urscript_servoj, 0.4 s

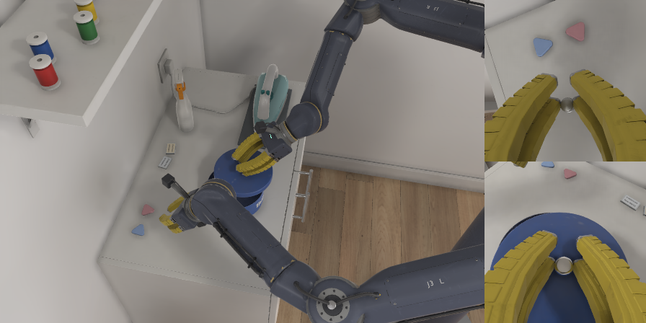R joints 90 25 -126 101 20 -47 -63, 714 -38 123, 72 40 -57, 48 -88 0, 19. L joints 63 22 -66 64 -152 63 9, 858 149 92, 61 -17 -78, -28 -96 0, 13. Camera 516 709 1105, 15 -61 -78, -97 -23 -1
servoj([1.5791, 0.4326, -2.1914, 1.7580, 0.3443, -0.8119, -1.1026]) # right
rq_move(210) # right
servoj([1.0953, 0.3760, -1.1524, 1.1140, -2.6491, 1.1014, 0.1587]) # left
rq_move(226) # left

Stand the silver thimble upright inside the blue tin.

servoj([1.6093, 0.6364, -2.2199, 1.9480, 0.2653, -0.8233, -1.1209]) # right
rq_move(218) # right
servoj([1.1321, 0.3816, -1.2310, 1.2805, -2.6795, 1.1851, 0.2439]) # left
rq_move(232) # left
